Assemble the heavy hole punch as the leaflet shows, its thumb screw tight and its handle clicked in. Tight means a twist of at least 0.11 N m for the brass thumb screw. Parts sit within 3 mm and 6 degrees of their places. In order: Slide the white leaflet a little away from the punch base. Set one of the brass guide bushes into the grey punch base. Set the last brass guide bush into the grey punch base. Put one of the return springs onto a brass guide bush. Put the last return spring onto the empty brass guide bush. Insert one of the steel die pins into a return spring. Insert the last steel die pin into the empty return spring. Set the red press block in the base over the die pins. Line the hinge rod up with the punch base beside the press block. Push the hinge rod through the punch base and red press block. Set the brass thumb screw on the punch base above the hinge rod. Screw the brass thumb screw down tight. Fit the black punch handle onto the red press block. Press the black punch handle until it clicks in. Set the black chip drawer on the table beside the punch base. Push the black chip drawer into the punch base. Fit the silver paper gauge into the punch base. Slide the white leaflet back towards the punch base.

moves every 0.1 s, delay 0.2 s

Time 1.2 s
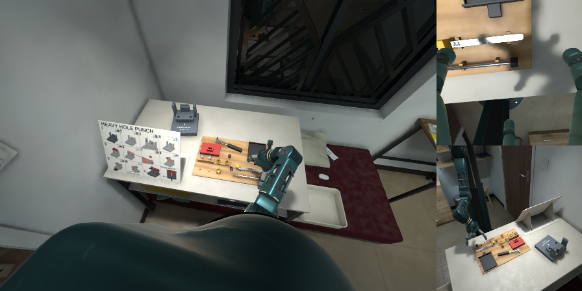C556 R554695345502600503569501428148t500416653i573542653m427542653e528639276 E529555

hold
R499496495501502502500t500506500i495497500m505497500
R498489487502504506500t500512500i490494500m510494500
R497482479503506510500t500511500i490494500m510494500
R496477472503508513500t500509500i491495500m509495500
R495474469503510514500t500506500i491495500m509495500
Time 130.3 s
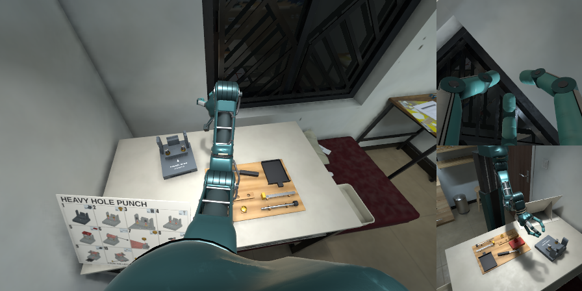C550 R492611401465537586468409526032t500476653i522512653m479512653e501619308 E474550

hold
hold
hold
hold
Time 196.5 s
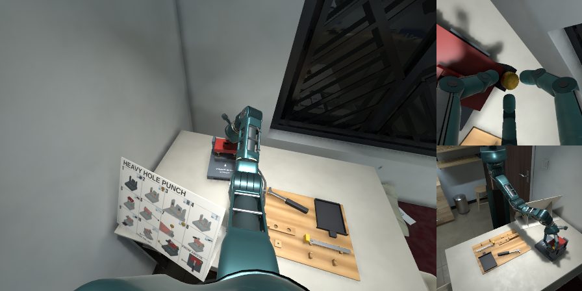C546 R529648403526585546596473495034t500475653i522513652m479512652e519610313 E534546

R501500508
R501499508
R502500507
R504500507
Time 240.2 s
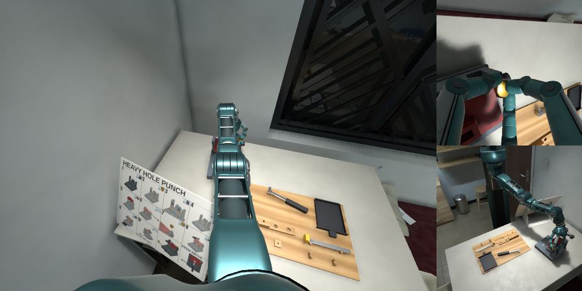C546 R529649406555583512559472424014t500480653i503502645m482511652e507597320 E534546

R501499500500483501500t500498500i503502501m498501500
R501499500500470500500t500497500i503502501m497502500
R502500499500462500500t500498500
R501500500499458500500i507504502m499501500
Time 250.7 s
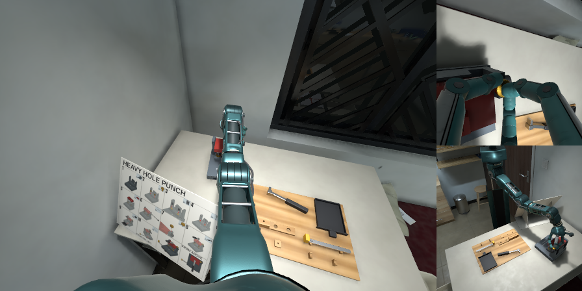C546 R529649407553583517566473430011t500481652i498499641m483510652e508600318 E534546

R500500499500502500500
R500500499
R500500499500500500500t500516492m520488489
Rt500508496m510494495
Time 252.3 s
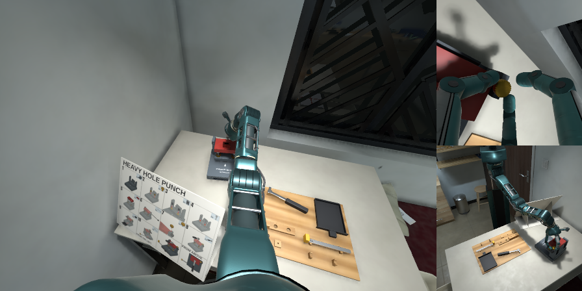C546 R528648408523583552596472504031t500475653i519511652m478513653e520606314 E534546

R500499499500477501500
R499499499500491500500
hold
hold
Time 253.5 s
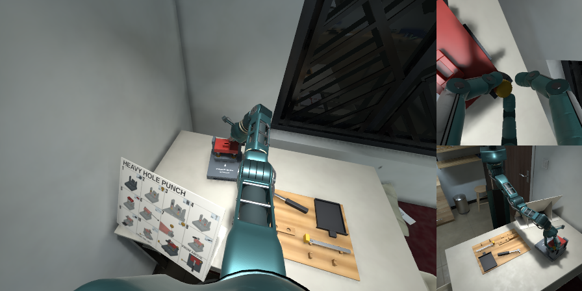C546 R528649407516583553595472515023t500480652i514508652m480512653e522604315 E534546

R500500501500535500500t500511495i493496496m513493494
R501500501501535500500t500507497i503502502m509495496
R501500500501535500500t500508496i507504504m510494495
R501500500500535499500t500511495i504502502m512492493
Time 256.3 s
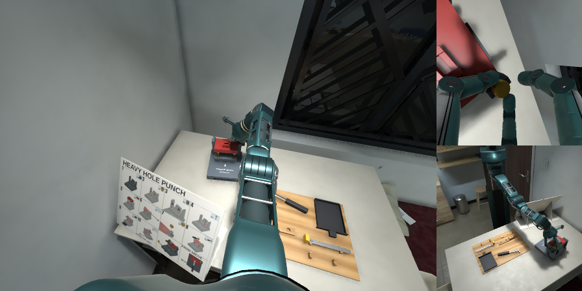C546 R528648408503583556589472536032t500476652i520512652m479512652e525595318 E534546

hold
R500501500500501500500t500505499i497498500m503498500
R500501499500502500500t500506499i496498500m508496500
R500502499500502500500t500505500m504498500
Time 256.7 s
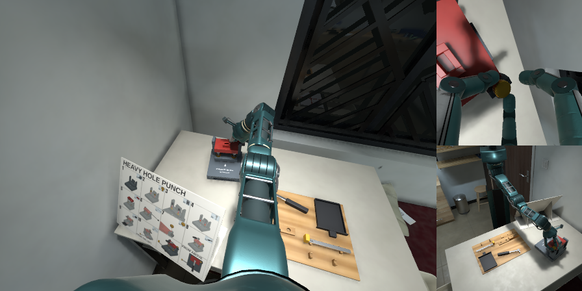C546 R528648408503583556589472536031t500476653i521512652m479512652e526596318 E534546

R500501500500504500500t500499500i496498500m498501500
R499501500500516500500t500499500i496498500
R499502500500528500500t500501499i498499500m501499499
R499501500500534500500t500509497i493496496m510494496
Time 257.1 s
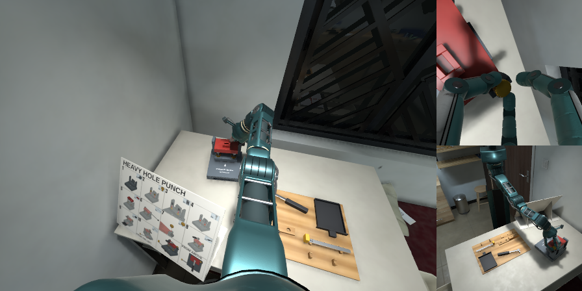C546 R528648408510583555592472526026t500478653i516509652m480512653e524601316 E534546

R499499500500535500500t500514494i487492492m518489492
R499499500500535500500t500511496i491495495m513492494
R500499501501535500500t500508497i498499499m510494496
R500499501501535500500
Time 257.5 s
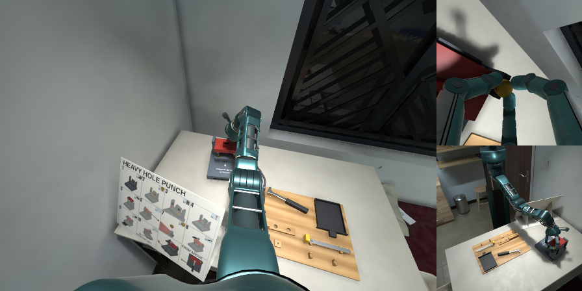C546 R528649407535583543594472479015t500481652i506503647m482510652e516608314 E534546

R500499500501534500500
R500499500500534500500
R500500500500532500500
R499500500501521500500t500510496i499500500m511494495
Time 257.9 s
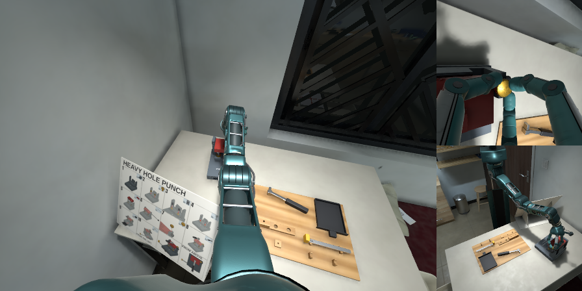C546 R529649407551583521571472436016t500480653i507504648m482510652e509603317 E534546

Rt500511495i498499499m511493494
R499500500500501500500t500513494i496498498m513492493
Rt500514494i495497497m515490492
Rt500516492i494497496m517489490
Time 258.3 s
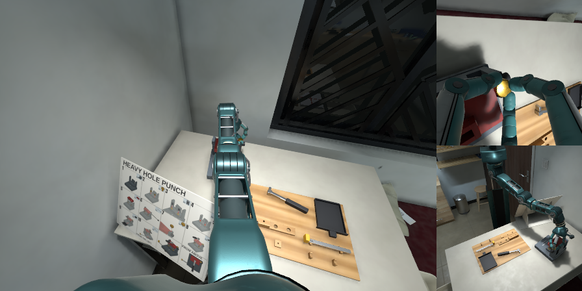C546 R529649406555583512558473423015t500480652i506503647m482510652e507596320 E534546

Rt500513494m514491492
R500500500500499500500t500504499i501500501m505497498
R501499500t500499500i504502503m499500500
R501499500500498500500t500498500i505503503m499501500
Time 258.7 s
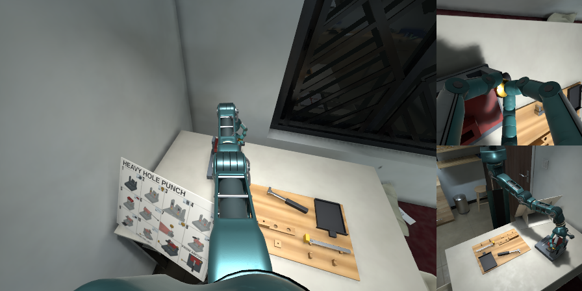C546 R529649406555583512559472424011t500480652i501501644m482510652e507596320 E534546

R501498500500495500500t500498500i505503502m498501500
R501499500500483500500t500498500i504502501m498501500
R501499500500471500500t500497500i504502501m497502500
R502500499500462500500i503502500
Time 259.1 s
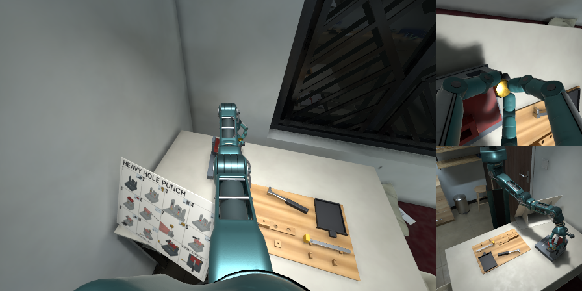C546 R529648407553583518567472431020t500477653i507504647m479512653e508601318 E534546

R501500500500458500500i507504502m499500500
R501501500499457501500i509505503
R500500501499457501500i509505504
R500500500500458500500i507504503
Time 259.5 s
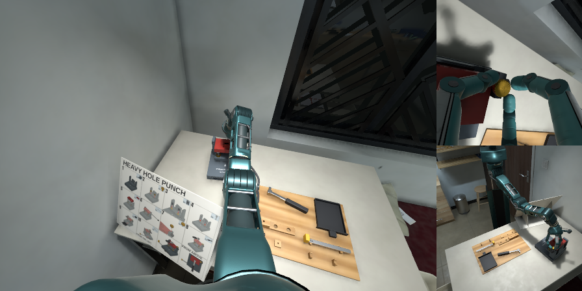C546 R528648407534583544594472480027t500475653i513508649m478513653e516608314 E534546

R500500500500461500500i505503502
R500500500499469501500
R500499500499483501500i502501501
R500500499500494500500
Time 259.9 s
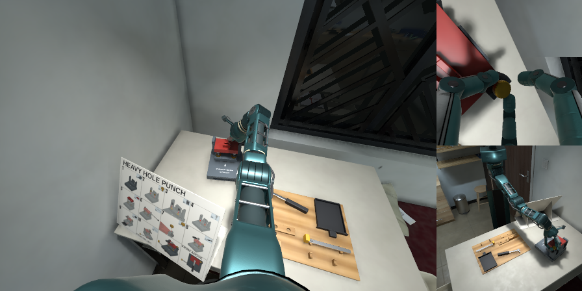C546 R528648408506583556591472532033t500475653i520512652m478513653e525597317 E534546

hold
hold
R500500499500501500500t500505500i496498500m504498500
R500501499500502500500t500506500
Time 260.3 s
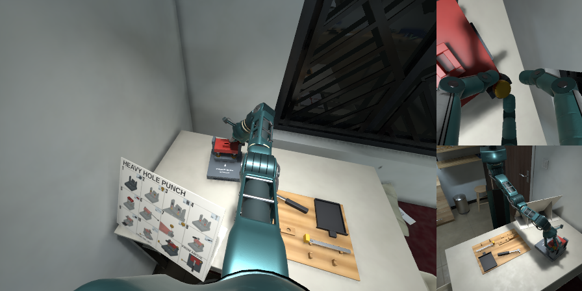C546 R528648408503583556589472537033t500475653i521512652m478513653e526595318 E534546

R500501499500503500500t500506500i496498500m505497500
R500501500500505500500t500506500i496497500m500500499
R499501500500515500500t500501499i496498500m500500499
R499501500500527500500t500505497i496498498m506496497
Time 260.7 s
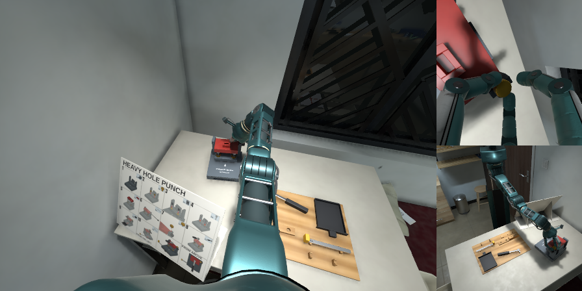C546 R528648407505583556590472533025t500480654i517510653m481511653e525598317 E534546

R500501500500534500500t500511494i489494493m515491493
R500500501500535500500t500517492i483490489m523487488
R499500501500535500500t500518491i484491489m523487487
R500500501501535500500i491495494
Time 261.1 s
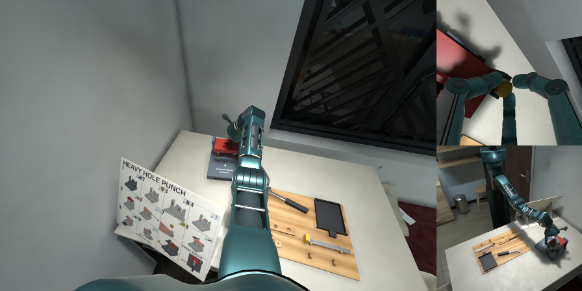C546 R528649407529583547596472491015t500481652i506504647m482510652e518608314 E534546

R500500501501535500500i498499499
R500499501500535500500i501500502m522488488
R500500501500535500500
R500500500501532499500
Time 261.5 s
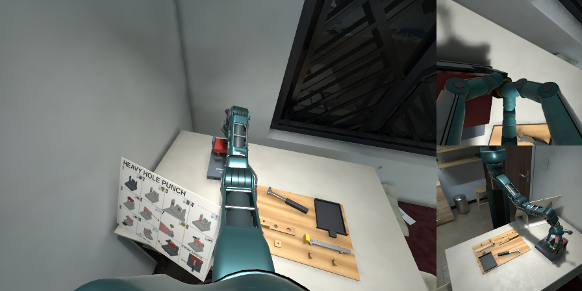C546 R529649407548583527579472445011t500481652i498499641m482510652e511605316 E534546

R500500500501520500500
Ri499500500
R500500499500501500500
hold
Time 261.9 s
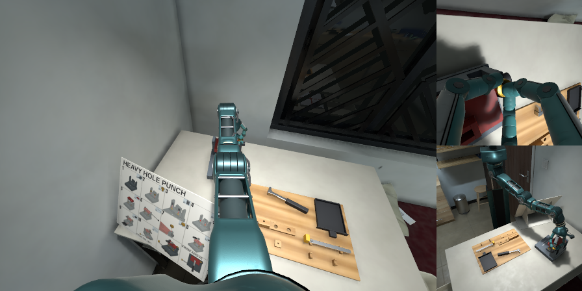C546 R529649406554583512559472424011t500481652i498499642m482510652e507596320 E534546

hold
R501500500t500513494m516490491
R501499500500499500500t500505498m506497498
R502498500500498500500t500499500i501500500m499500500
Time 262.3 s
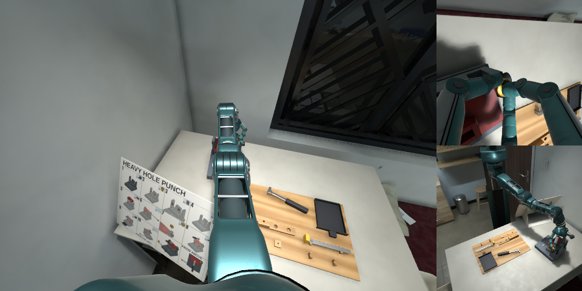C546 R529649406555583512558472424011t500481652i498499642m482510652e507596320 E534546

R502498500500495500500t500499500i502501500
R502499500500483500500t500499499m499501499
R501499500500470500500t500498500i503502501m499501500
R501500499500462501500t500496500i504502501m497502500
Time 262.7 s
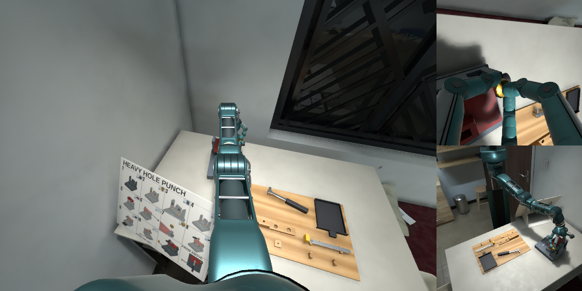C546 R529648407553583518567472431013t500479653i499500642m480512653e508600318 E534546

R500500500500458501500t500496500
R500500500500457500500t500499500i507504503m498501500
R500500501500456500500i512507507m501500500
R500501500499458501500i514508508
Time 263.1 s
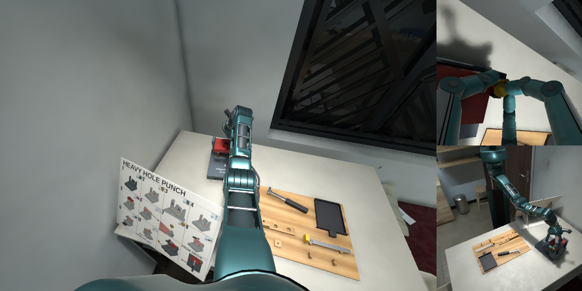C546 R529648408534583545594472480020t500475652i504502643m477513653e516608314 E534546

R500500500499462501500t500499500i512507506
R500500500500469500500t500499500i508505503
R500500499500482500500i505503502
Ri503502501
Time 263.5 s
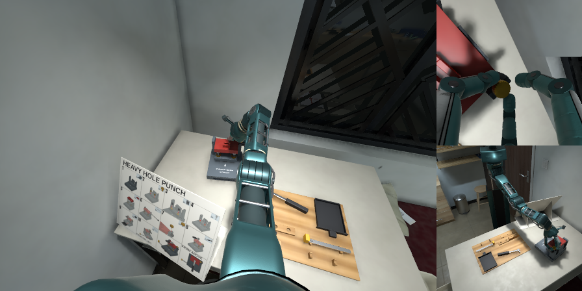C546 R528648408506583556590472532030t500475652i518510651m479512652e525598317 E534546

hold
hold
R500500500500501500500t500505500i497498500m504498500
R500501499500502500500
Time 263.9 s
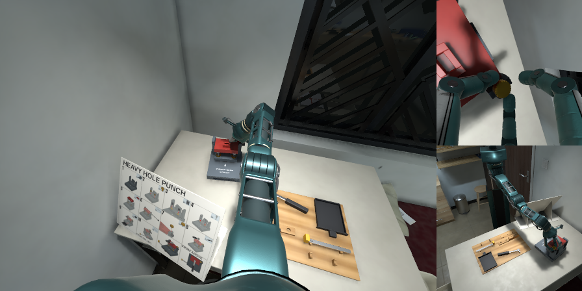C546 R528648408503583556589472537033t500475652i521512652m479512653e526595318 E534546

R500501499500502500500t500505500i496498500m505497500
R499501499500505500500t500505500i496498500m500500499
R499501500500516500500t500500499i496498500
R499501500500528500500t500502499i499500500m503498499
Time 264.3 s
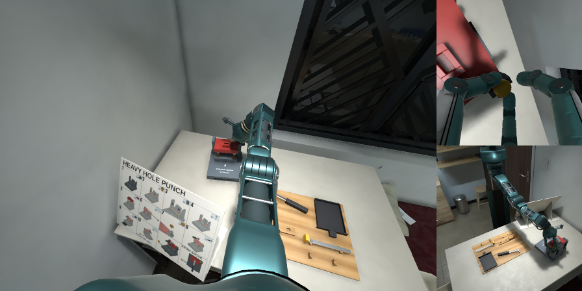C546 R528648407505583556590472533025t500480653i517510652m481511653e525598317 E534546

R499500500500533500500t500507497i493496496m512493496
R500500500500535500500t500514494i486492491m520489491
R500500501500535500500t500518491i481489488m524486486
R499500501501535500500i487492492m522487487
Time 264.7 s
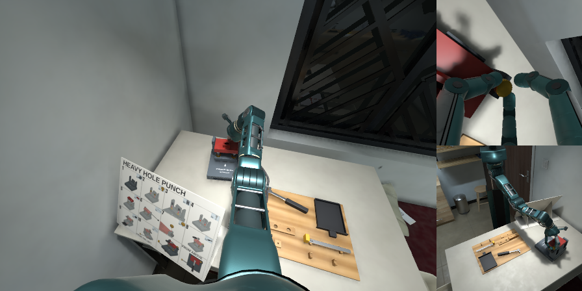C546 R528649407529583547596472491018t500480652i510506649m482510653e518608314 E534546

R500500501501535500500i494496497
R500500501500535500500i499500500
R500500501500535500500
R500500500501532500500
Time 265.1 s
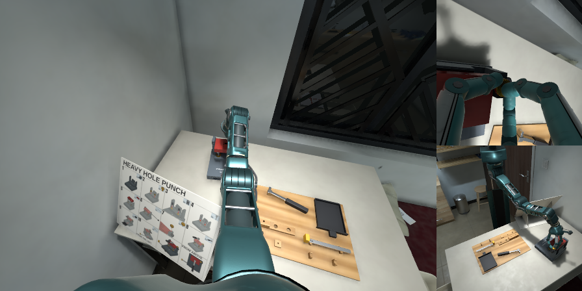C546 R529649407548583527579472445011t500481652i498499642m483510652e511605316 E534546

R499500500501520500500
Rt500515493i503501502m518489490
Rt500517492i501501501m520488488
Ri500499500m521488487
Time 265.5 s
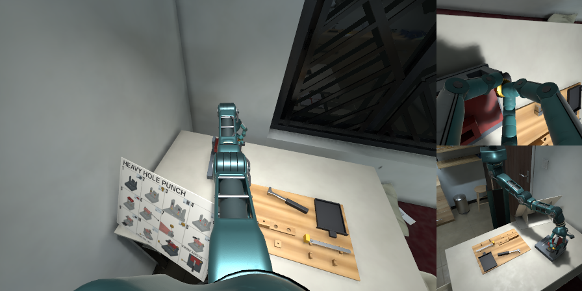C546 R529649406555583511558472424011t500481652i498499642m483510652e507596320 E534546

Rt500514494m516490491
Rt500505499i499500500m506497498
R501499500500499500500t500499500i501500500m499500500
R502499500500498500500i502501500m499501500
R502499500500495500500t500498499i503502500m499501499
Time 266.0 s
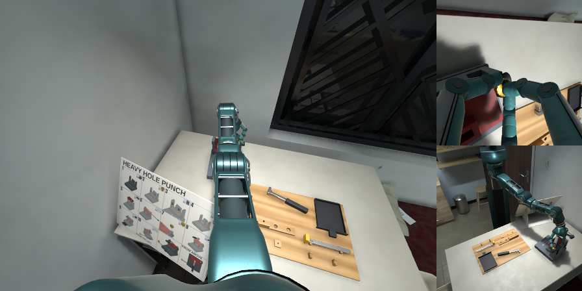C546 R529649406554583512559473424012t500480653i498499643m482510653e507596320 E534546

R501499500500483500500t500498499m498501499
R501499500500470500500t500496499i504502501m497502499
R501500500500462500500t500498500m497502500
R501500500500458500500i508505504m499501501
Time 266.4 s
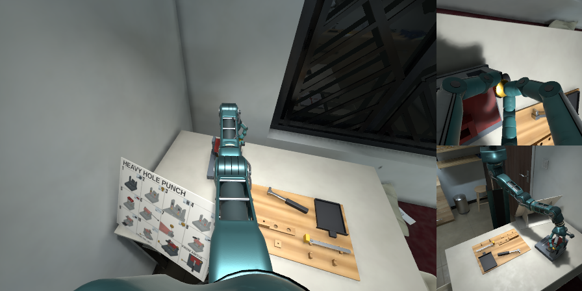C546 R529648407552583521571472435015t500477652i501501642m480512652e510604316 E534546

R500500500500457500500i513507507
R500500501499457500500i514508507
R500500500499458501500i511507506
R500500500499461501500i507504503
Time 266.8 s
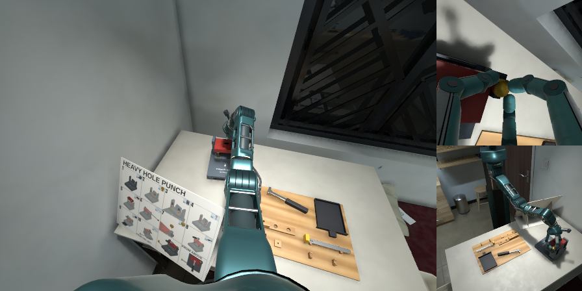C546 R528648408531582547595472487025t500476652i511506648m478513653e519607314 E534546

R500500500500469501500i504503502
R500499499500483500500
hold
Ri501501500
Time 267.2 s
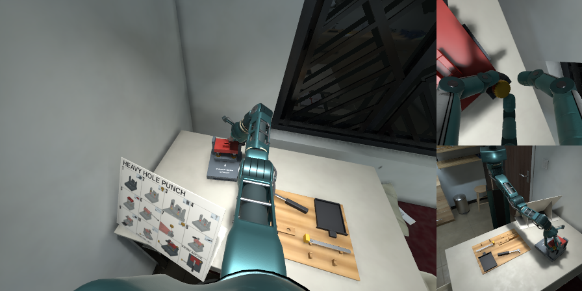C546 R528648408504583556590472535032t500475652i520512652m478513653e525596318 E534546

hold
Rt500504500i496498500m505497499
R501501500
R500501499500502500500t500504500m505497500
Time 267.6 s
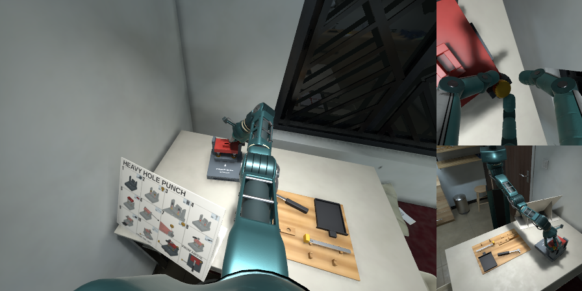C546 R528648408503583556589472536033t500476652i521512652m478513653e526596318 E534546

R499501499t500504500i496498500m499500500
R499501500500507500500t500499500i496498500
R499501500500520500500t500505498i494496497m508495496
R500501500500530500500t500510495i488493493m517490492
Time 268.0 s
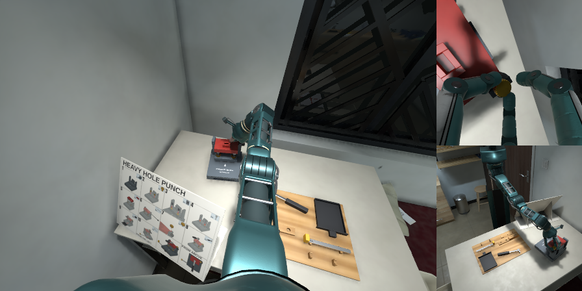C546 R528648407505583556590472534025t500480653i516509652m480511653e525599317 E534546

R499500500500534500500m515492493
R499500501500535500500t500509496i494497496m513493494
R499500501501535500500t500507497i501500500m510494495
R499500501501535500500t500508497i501501501m512493495
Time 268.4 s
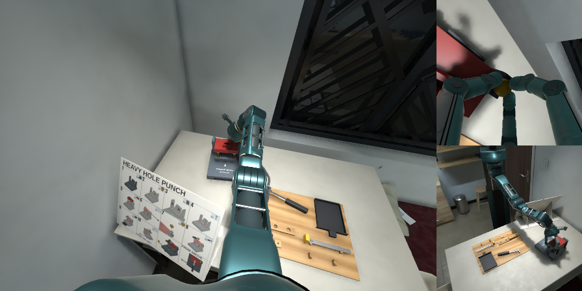C546 R528649407527583548596472494014t500480652i505503646m482510652e518608314 E534546

R499500501501535500500t500509496i500500501m513493493
R500500501500535500500t500511495i497498498m515491492
R500500501500535500500t500513494i495497497m517490491
R499500500501529500500
